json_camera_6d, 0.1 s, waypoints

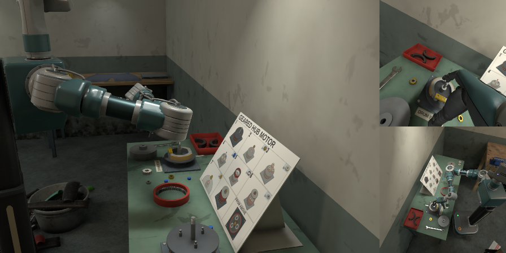R -102 35 1320, -5 85 53, 98 -6 18, 96, tips 15 -12 123, 23 104 125, 6 106 125, -10 40 66, -22 39 59. Base. Camera 585, 1 -95 -32
{"arm": {"position": [-0.102, 0.035, 1.320], "rotation": [-0.183, -0.530, 0.828, 0.982, -0.060, 0.179], "gripper": 0.096, "thumb": [0.015, -0.012, 0.123], "index": [0.023, 0.104, 0.125], "middle": [0.006, 0.106, 0.125], "ring": [-0.010, 0.040, 0.066], "little": [-0.022, 0.039, 0.059]}, "base": [0.000, 0.000, 0.000]}

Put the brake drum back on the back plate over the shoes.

{"arm": {"position": [-0.106, 0.036, 1.323], "rotation": [-0.233, -0.520, 0.822, 0.971, -0.074, 0.228], "gripper": 0.096, "thumb": [0.015, -0.010, 0.124], "index": [0.024, 0.104, 0.125], "middle": [0.006, 0.104, 0.125], "ring": [-0.010, 0.041, 0.064], "little": [-0.022, 0.039, 0.059]}, "base": [0.000, 0.000, -0.001]}
